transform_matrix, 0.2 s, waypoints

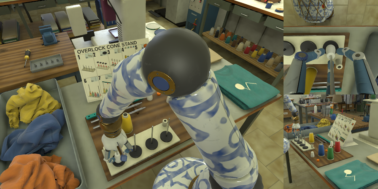R 368 197 80, -3 2 -100, 51 86 0, 36, tips 0 -26 146, 23 13 146, -22 12 146. Base. Camera 28 261 732, 63 -33 -70, -47 -88 -1
matrix: -0.859 0.511 -0.030 0.368 0.510 0.860 0.017 0.197 0.035 -0.001 -0.999 0.080; gripper: 0.036; thumb: 0.000 -0.026 0.146; index: 0.023 0.013 0.146; middle: -0.022 0.012 0.146
base: 0.000 0.000 0.000

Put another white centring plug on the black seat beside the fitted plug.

matrix: -0.859 0.511 -0.030 0.369 0.510 0.860 0.018 0.197 0.035 0.000 -0.999 0.102
